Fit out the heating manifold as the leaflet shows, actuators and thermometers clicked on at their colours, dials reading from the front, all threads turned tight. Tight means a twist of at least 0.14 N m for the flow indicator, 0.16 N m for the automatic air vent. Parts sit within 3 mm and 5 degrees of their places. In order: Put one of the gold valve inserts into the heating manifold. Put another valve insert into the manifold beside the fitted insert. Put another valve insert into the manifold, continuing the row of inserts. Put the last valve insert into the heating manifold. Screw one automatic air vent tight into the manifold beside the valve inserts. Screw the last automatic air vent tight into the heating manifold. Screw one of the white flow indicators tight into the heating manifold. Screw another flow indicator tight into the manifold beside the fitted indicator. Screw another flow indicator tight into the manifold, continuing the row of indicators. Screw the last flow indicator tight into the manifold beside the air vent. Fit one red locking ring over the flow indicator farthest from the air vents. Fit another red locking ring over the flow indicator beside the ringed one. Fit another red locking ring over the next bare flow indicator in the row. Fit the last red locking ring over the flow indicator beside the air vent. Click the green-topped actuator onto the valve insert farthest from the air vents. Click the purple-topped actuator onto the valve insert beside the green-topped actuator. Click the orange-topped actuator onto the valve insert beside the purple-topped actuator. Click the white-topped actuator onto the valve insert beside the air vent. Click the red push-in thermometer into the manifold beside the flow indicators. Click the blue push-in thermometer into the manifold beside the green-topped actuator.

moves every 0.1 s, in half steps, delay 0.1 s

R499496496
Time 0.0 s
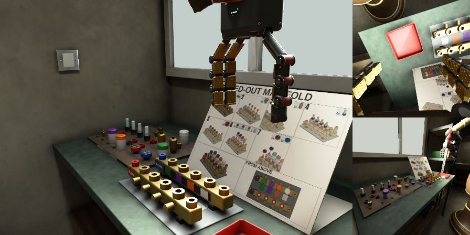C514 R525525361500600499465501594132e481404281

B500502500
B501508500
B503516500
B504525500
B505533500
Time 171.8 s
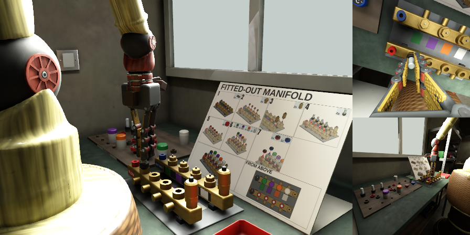C514 R474564431499600499582500443013e452408376

hold
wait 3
R497494494
R499494493
hold
Re497504492
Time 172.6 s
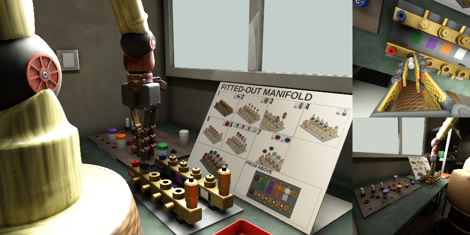C514 R474564430499600499582500443012e452408375

hold
hold
R499494493500530500500
R499494493500578500500
R497494494500612500500
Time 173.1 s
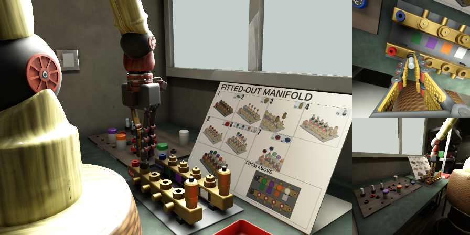C514 R475564430499600500577500436012e452409375

R497494494500624500500
R497494494500624500500
R497494494500624500500
R496494496500624500500
R496494496500626500500
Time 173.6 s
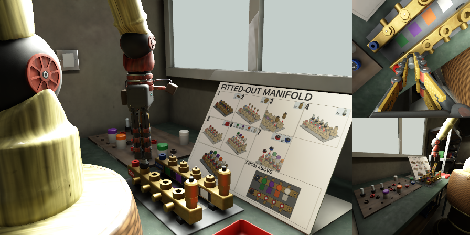C514 R475564430500600500482500402012e452408375

R496494496500626500500
R497494497500624500500
R497494497500624500500
R497494497500624500500
R499494499500624500500
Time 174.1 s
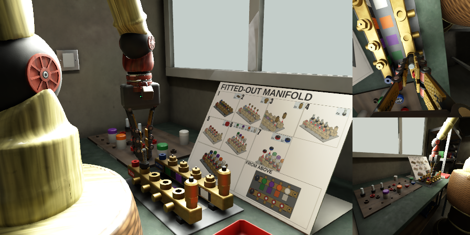C514 R474564430500600499403500474012e452408375

R499494499500624500500
R499494499500624500500
R499494499501624499500
R500494497501624499500
R500494497500624500500
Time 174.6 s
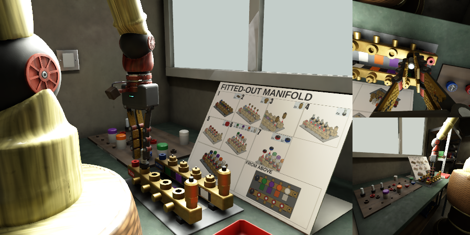C514 R474564430500600499427500568012e452409375

R500494497500622500500
R501494496499622499500
R501494496499624499500
R501494496499624499500
R501494496499622499500
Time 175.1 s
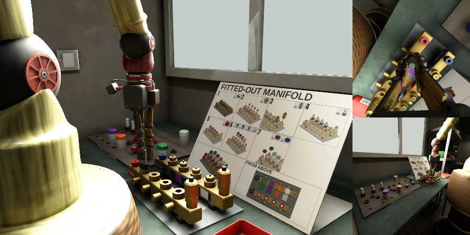C514 R474564430499600499540501591012e452409375

R500494494499622499500
R501494493499624499500
R501494493499624499510
R499494493499592499500
R499494493499542499500
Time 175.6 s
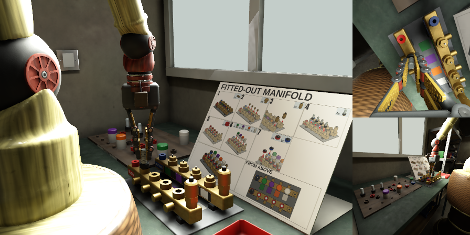C514 R474564430499600500600501503012e452409375

hold
hold
R499496496500500500500
hold
R499498499500468500500
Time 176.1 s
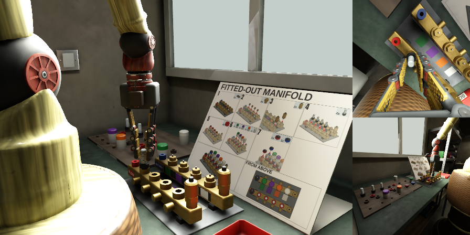C514 R474564430500600500599500484022e452408375

R499498499500420500500
R500496497500388500500
R500496497500378500500
R499496496500378500500
R497498497500378500500
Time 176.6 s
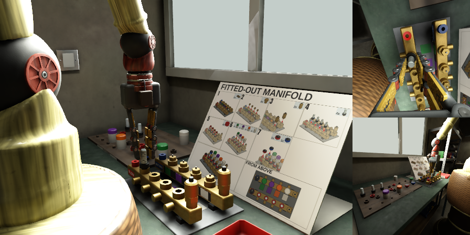C514 R474564430500600499585501552022e452408375

R499498499500376500500
R500496497500376500500
R500496497500378500500
R499496496500378500500
R499498499500378500500
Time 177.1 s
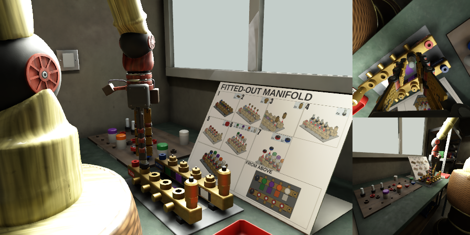C514 R474564430500600499491501600022e452408375

R499498499500376500500
R500498497500376500500
R500496497500378500500
R500496497500378500500
R497496497500376500500
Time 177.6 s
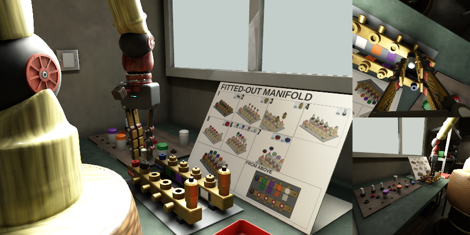C514 R474564430500600499406501535022e452408375

R497498497500376500500
R499496499500378500500
R500496497500378500500
R500496497500378500500
R500498497500376500500
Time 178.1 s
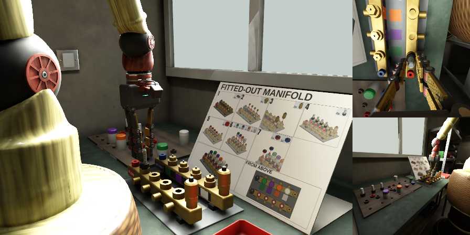C514 R474564430500600500428500431022e452408375

R499498499500376500500
R499496499500378500500
R497496497500378500500
R499496496500376500500
R499498496500378500484
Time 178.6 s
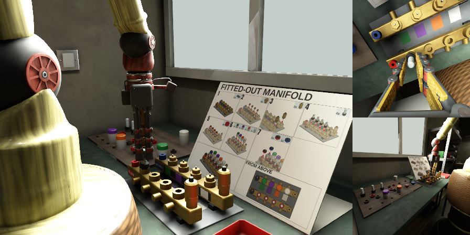C514 R474564430500600499531499405022e452408375

R500498497501408501500
R499498499501456501500
hold
hold
hold
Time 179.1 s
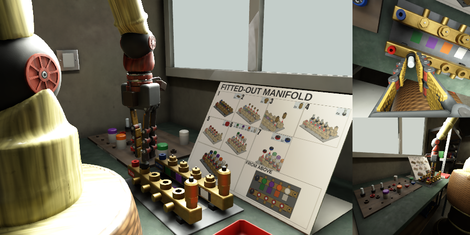C514 R474564430499600500582500442019e452408375

hold
hold
hold
hold
hold
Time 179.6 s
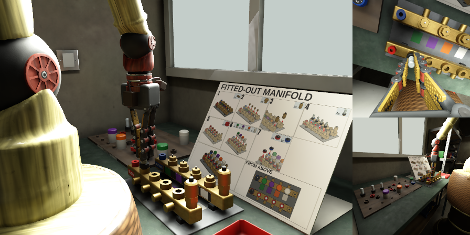C514 R474564430499600500582500442012e452408375

hold
R500496497499550499500
R500496497499598499500
R501496496500620500500
R501496496500624500500
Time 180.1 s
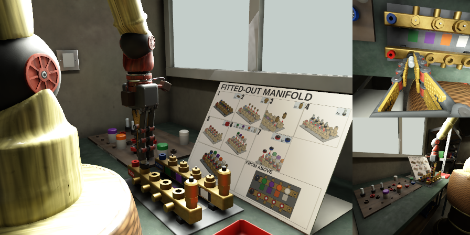C514 R474564430499600499558500418012e452408375

R501496496499624499500
R500496494499624499500
R500496494499624499500
R500496494499624499500
R500496494499624499500
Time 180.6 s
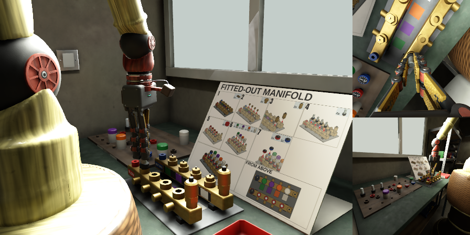C514 R474564430500600500452500412012e452408375

R500496494500624500500
R500496494500624500500
R499496493500624500500
R497496494497624500500
R497496494499624501500
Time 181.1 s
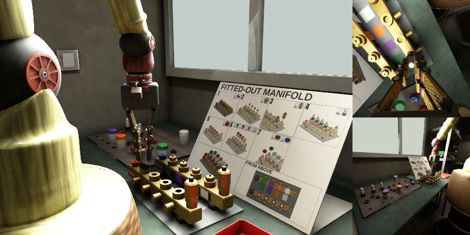C514 R474564430500600500400500505012e452408375

R497496494500624500500
R497496494500624500500
R497496494499624501500
R499496496499624501500
R499496496500624500500
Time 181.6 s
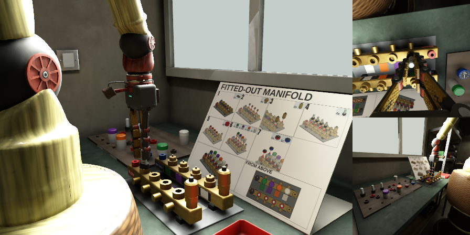C514 R475564430500600500461500592012e452408375

R499496496500624500500
R497496497500624500500
R497496497500624500500
R497496497500622500500
R499496496500622500500
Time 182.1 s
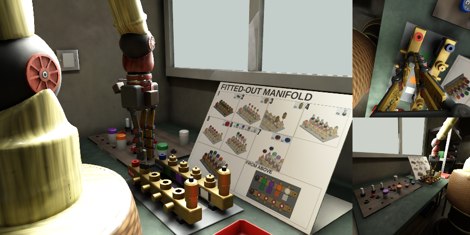C514 R474564430500600499567501574012e452408376

R500496497500624500500
R500496497500616500510
R500496497500574500500
R500496497500528500500
hold
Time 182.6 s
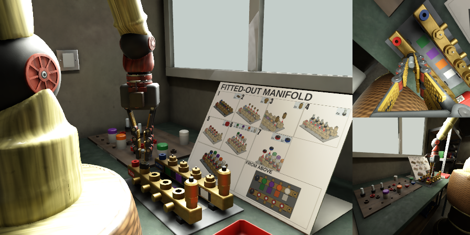C514 R474564430499600499599500486012e452408376

hold
hold
R499496499500492500500
R497496497500452500500
R497496497500408500500
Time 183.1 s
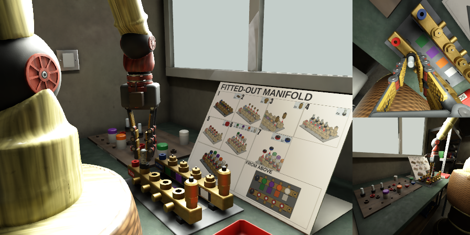C514 R474564430499600499599500486022e452408376

R500498497500384500500
R500498497500380500500
R500496497501380501500
R499496499501380501500
R500496497500380500500
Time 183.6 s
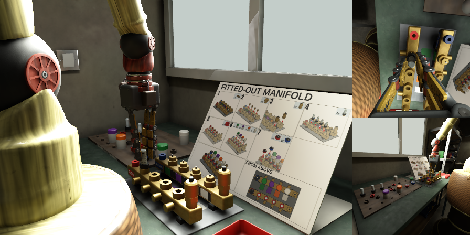C514 R474564430500600499567501574022e452408376

R499498496500380500500
R497498497500380500500
R499496499500388500485
R500496497500428500500
hold
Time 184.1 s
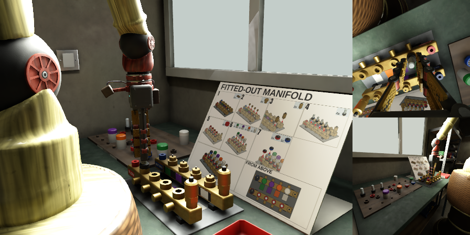C514 R474564430500600499467501594022e452408376

hold
hold
hold
hold
hold
